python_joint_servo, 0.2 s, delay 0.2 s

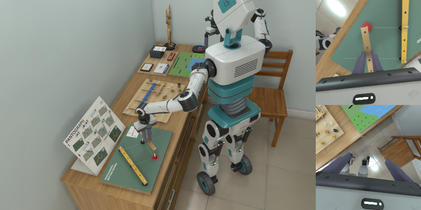R joints 109 37 -89 105 -72 98 -111, 417 -143 331, 0 0 -100, 0 -100 0, 128. L joints 80 138 -109 106 -90 64 150, 47 625 100, 0 0 -100, -5 100 0, 21. Torso joints 395. Base. Camera -998 996 1344, 69 -31 -66, -47 -88 -8
right.servo_j([1.896, 0.654, -1.553, 1.840, -1.261, 1.707, -1.931])
right.gripper.move(0.128)
left.servo_j([1.392, 2.412, -1.896, 1.857, -1.562, 1.110, 2.610])
left.gripper.move(0.021)
torso.move(0.395)
base.move(0.000, 0.000, 0.000)

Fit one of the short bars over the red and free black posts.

right.servo_j([1.895, 0.655, -1.554, 1.843, -1.264, 1.705, -1.931])
left.servo_j([1.417, 2.426, -1.949, 1.805, -1.565, 1.079, 2.591])
left.gripper.move(0.015)
torso.move(0.397)
